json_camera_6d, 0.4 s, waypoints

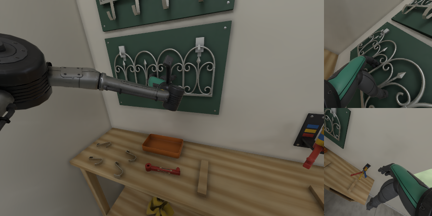R 434 -154 35, 7 91 41, 34 -41 85, 96, tips 15 -12 123, 21 106 124, 4 106 125, -13 107 122, -28 104 102. L 9 -142 555, 37 -45 81, 92 10 -37, 83, tips 15 2 124, 24 -96 126, 6 -96 125, -10 -41 62, -21 -40 56. Base. Head 21 14. Camera 467, -7 -91 -41
{"right": {"position": [0.434, -0.154, 0.035], "rotation": [-0.936, -0.085, 0.341, 0.344, -0.409, 0.845], "gripper": 0.096, "thumb": [0.015, -0.012, 0.123], "index": [0.021, 0.106, 0.124], "middle": [0.004, 0.106, 0.125], "ring": [-0.013, 0.107, 0.122], "little": [-0.028, 0.104, 0.102]}, "left": {"position": [0.009, -0.142, 0.555], "rotation": [-0.088, -0.886, -0.455, 0.924, 0.099, -0.370], "gripper": 0.083, "thumb": [0.015, 0.002, 0.124], "index": [0.024, -0.096, 0.126], "middle": [0.006, -0.096, 0.125], "ring": [-0.010, -0.041, 0.062], "little": [-0.021, -0.040, 0.056]}, "base": [0.000, 0.000, 0.000], "head": [0.358, 0.243]}

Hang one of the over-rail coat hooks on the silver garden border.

{"right": {"position": [0.434, -0.154, 0.035], "rotation": [-0.936, -0.084, 0.341, 0.344, -0.409, 0.845], "gripper": 0.096, "thumb": [0.015, -0.012, 0.123], "index": [0.021, 0.106, 0.124], "middle": [0.004, 0.106, 0.125], "ring": [-0.013, 0.107, 0.122], "little": [-0.028, 0.104, 0.102]}, "left": {"position": [0.004, -0.136, 0.544], "rotation": [-0.088, -0.886, -0.455, 0.924, 0.099, -0.370], "gripper": 0.083, "thumb": [0.015, 0.002, 0.124], "index": [0.024, -0.096, 0.126], "middle": [0.006, -0.096, 0.125], "ring": [-0.010, -0.041, 0.065], "little": [-0.022, -0.040, 0.059]}, "base": [0.000, 0.000, 0.000], "head": [0.358, 0.241]}
